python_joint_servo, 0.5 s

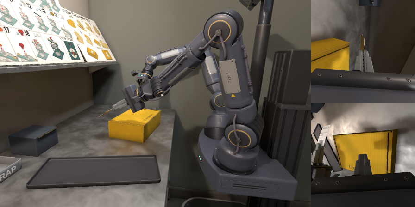R joints 6 19 14 93 7 55 13, 504 -126 152, 20 52 -83, -16 -82 -55, 0. L joints -27 22 -4 116 54 -26 30, 561 71 149, 87 -15 -48, 47 -8 88, 0. Torso joints 354. Base. Camera 290 839 365, 12 -96 -24, -99 -13 3
right.servo_j([0.113, 0.335, 0.243, 1.624, 0.129, 0.966, 0.230])
right.gripper.move(0.000)
left.servo_j([-0.471, 0.384, -0.073, 2.032, 0.949, -0.447, 0.520])
left.gripper.move(0.000)
torso.move(0.354)
base.move(0.000, 0.000, 0.000)

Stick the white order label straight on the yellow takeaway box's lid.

right.servo_j([0.113, 0.336, 0.242, 1.623, 0.129, 0.966, 0.230])
left.servo_j([-0.739, 0.423, 0.045, 2.164, 1.188, -0.745, 0.556])
left.gripper.move(0.004)
